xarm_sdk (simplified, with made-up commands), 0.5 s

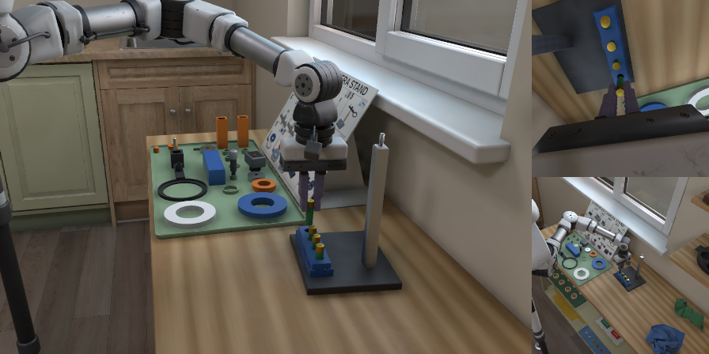R 754 22 96, -1 0 -100, -100 -7 1, 13. Base. Camera 630 -788 492, 5 92 -39, 100 -5 1
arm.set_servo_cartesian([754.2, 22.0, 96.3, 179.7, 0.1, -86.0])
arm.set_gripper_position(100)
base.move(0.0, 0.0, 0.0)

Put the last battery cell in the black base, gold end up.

arm.set_servo_cartesian([753.2, 23.1, 86.9, 180.6, -0.6, -86.0])
arm.set_gripper_position(0)
base.move(-0.1, 0.2, 0.0)
